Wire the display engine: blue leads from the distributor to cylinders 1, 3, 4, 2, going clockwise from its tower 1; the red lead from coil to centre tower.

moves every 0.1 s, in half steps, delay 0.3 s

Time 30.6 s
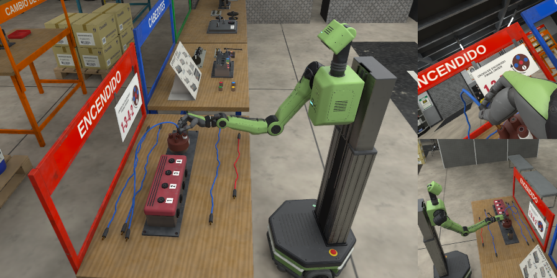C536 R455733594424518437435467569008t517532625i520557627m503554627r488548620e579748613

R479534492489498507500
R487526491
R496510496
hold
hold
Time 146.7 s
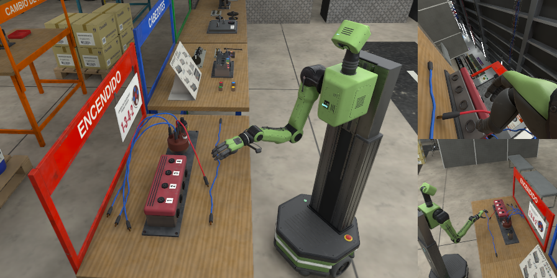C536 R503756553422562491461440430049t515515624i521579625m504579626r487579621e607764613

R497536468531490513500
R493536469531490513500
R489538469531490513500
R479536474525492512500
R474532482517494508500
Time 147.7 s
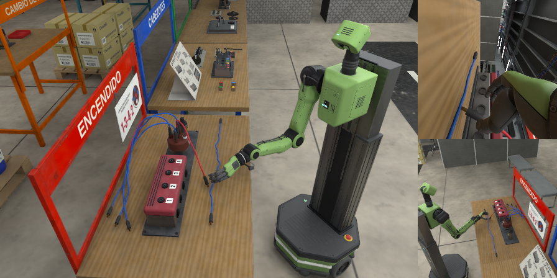C536 R497773541411546506481475405049t515515624i521579625m504579626r487579621e604761601

R498500502t500505500i500496500m500495499r500496500
R486508503i500495500r500495500
R470516503500502500500t500505500i500495500m500495500r500495500
R462520504t500504500i500495500m500496500r500495500
R462520504500502500500i500496500m500496500r500495500
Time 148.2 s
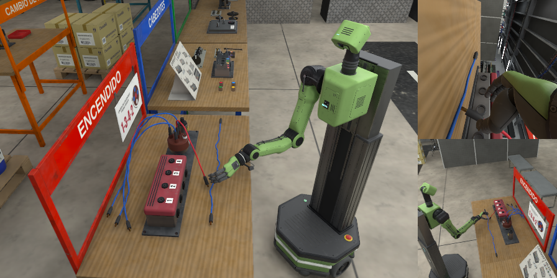C536 R496773542411546506480474405045t515517624i521577625m504576625r487577622e603761601

R472516503t499503500i500496500m500495500r500495500
R482508502t499503500i500496500m500496500r500495500
R492502501500500500500t500503500i500496500m500496500r500495500
Rt500504500i500496500m500496500r500495500
R500500500t500504500i500496500m500496500r500495500
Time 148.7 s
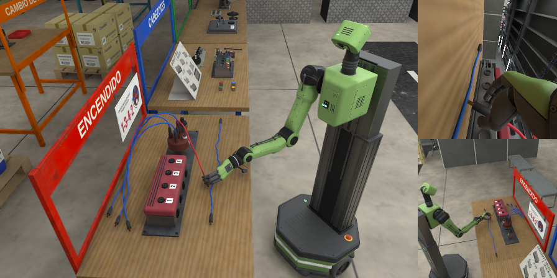C536 R487778542411546508479475406032t515523624i521570625m504569625r487568622e596759601

Rt500504500i500496500m500496500r500495500
Rt500504500i500496500m500496500r500495500
Rt500504500i500496500m500496500r500495500
Rt500504500i500495500m500496500r500495500
Rt500504500i500495500m500495500r500495500
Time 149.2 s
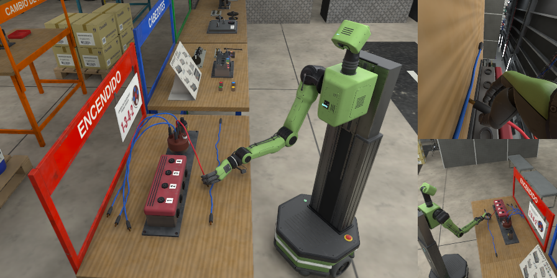C536 R487778543411546508479475406020t515528624i521564625m504563625r487561622e595759601

Rt500504500i500495500m500495500r500495500
Rt500499500i500501500m500495500r500495500
Rt501513496i499493497m500497498r500498500
Rt502526491i499485495m501493497r500498500
Rt503535485i499480492m501491495
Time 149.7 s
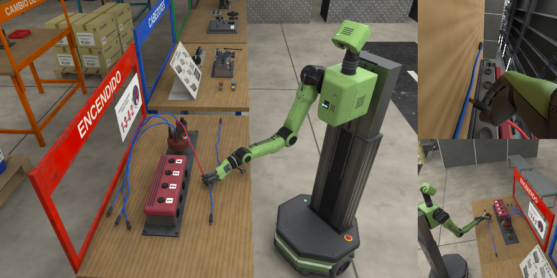C536 R487778543411546508479475406013t515530625i521559626m504557626r487553622e595759601

hold
hold
hold
R501478510502500502500t503533485m500490495
R502454524507500505500
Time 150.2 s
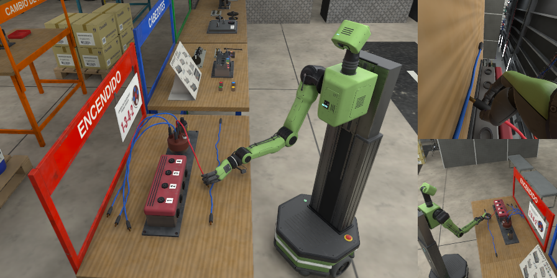C536 R487778543411546508479475406009t516533624i523558626m504557625r487553623e595759601

R507438550513500507500
R511436573517502508500
R515440589519502510500i497480491r501493497
R515444593521504510500
R516448597521504508500
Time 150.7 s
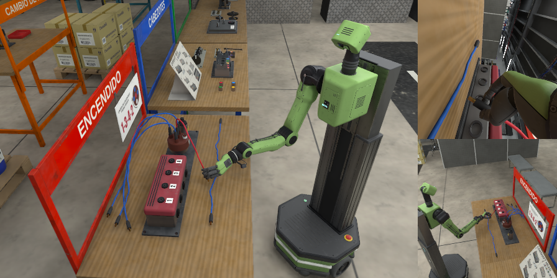C536 R488768550410542511479480404009t516533624i523558626m503557625r487554623e597761608

R514450601521506506500
R510456603519506506500
R506460606517506504500
R500464606514508503500
R495464607514508503500
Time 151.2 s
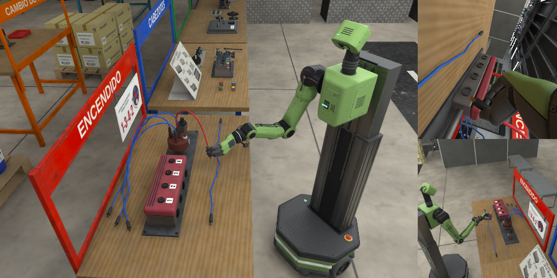C536 R493753576408532521476497403009t516533624i521558626m503556625r487551621e597760632

R490460605514508503500
R484456602512506503500
R471456591511506505500
R458460579509504505500
R436472567503506506500
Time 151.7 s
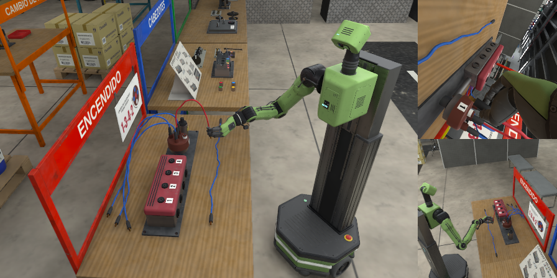C536 R492742607408525532470510405009t516533624i521558626m503556625r487550621e590741668

R421484558499508508500
R417486556497508510500
R420484560497506510500
R426488560497506510500
R435498555497504510500
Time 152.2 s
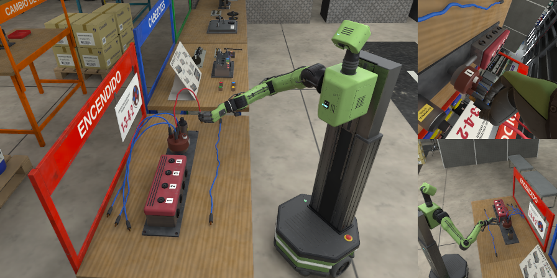C536 R475735626409518537464510407009t517533624i520558626m503555625r487550621e582724679

R448514539499504508500
R462526522
R479520508500502502500
hold
hold
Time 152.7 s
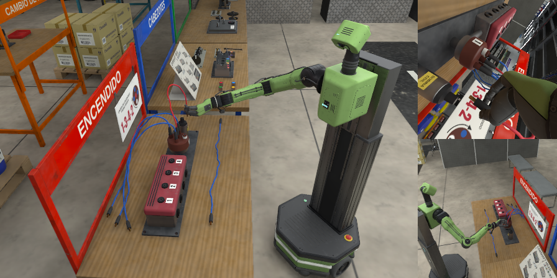C536 R460736638409512540460505408009t517533624i520558626m503555624r487550621e578727674

hold
hold
R486502503510508499500
R475502507518516500500
R475504507516514498500
